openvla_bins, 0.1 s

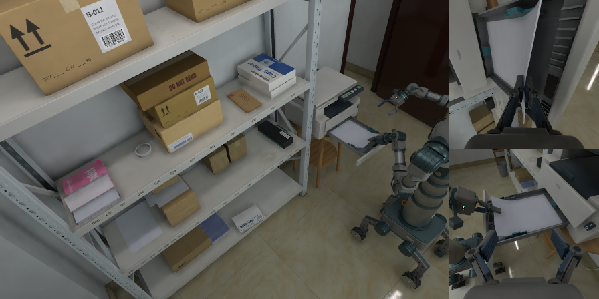R 1101 -270 1959, -73 63 26, -31 -65 69, 96. L 1005 -63 1943, -28 6 96, 50 86 9, 2. Base. Camera 1581, -16 -68 -72

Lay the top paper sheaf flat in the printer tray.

128 128 128 128 128 128 255 129 130 131 126 128 128 1 128 128 128
